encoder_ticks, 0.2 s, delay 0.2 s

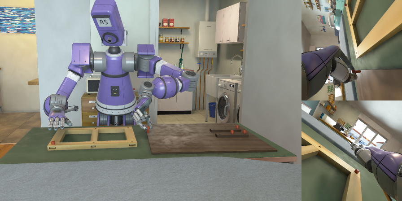R joints 48 27 -17 99 21 -47 12, 640 -195 889, 47 9 -88, 87 16 47, 30, tips 55 104 74, 27 143 97, 4 153 102, -17 145 98. L joints 92 49 -82 113 15 -58 10, 602 165 927, 62 45 -64, -58 81 0, 2, tips 15 -35 125, 16 -61 126, 6 -44 69, -10 -41 61. Torso joints 421. Base. Camera 1775 82 1243, -98 8 -17, 8 100 1
2596,2351,1860,3175,2284,1518,2189,30,55,104,74,27,143,97,4,153,102,-17,145,98,3091,2609,1118,3332,2220,1391,2162,2,15,-35,125,16,-61,126,6,-44,69,-10,-41,61,421,0,0,2048

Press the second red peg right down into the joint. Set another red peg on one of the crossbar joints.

2596,2351,1860,3175,2285,1518,2189,30,55,104,74,27,143,97,4,153,102,-17,145,97,3135,2477,1086,3225,2279,1488,2072,0,16,-40,124,17,-56,124,6,-44,69,-10,-41,61,421,0,0,2048
